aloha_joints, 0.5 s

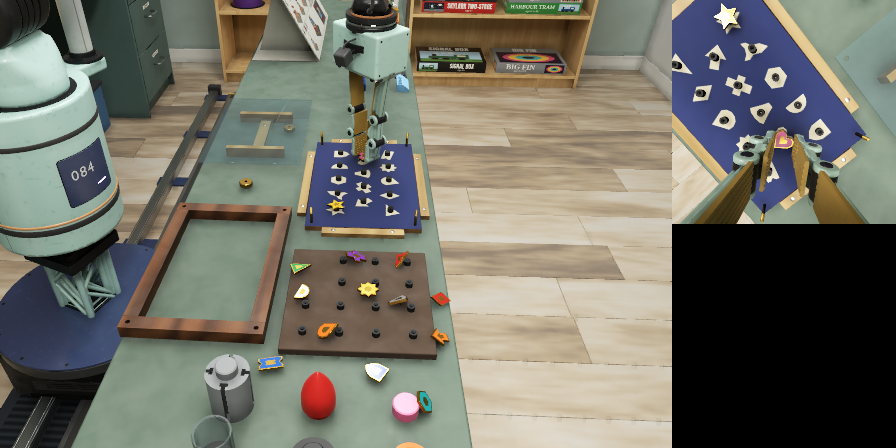R joints -15 39 111 0 31 -49, 719 190 41, -1 0 -100, -90 43 1, 26. Torso joints 16. Base. Camera 1082 -745 589, -33 73 -60, 91 42 0
[-0.270, 0.677, 1.937, -0.005, 0.536, -0.856, 0.15, 0.016, 0.000, 0.000, 0.000]

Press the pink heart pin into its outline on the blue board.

[-0.270, 0.679, 1.940, -0.003, 0.531, -0.858, 0.23, 0.016, 0.000, 0.000, 0.000]
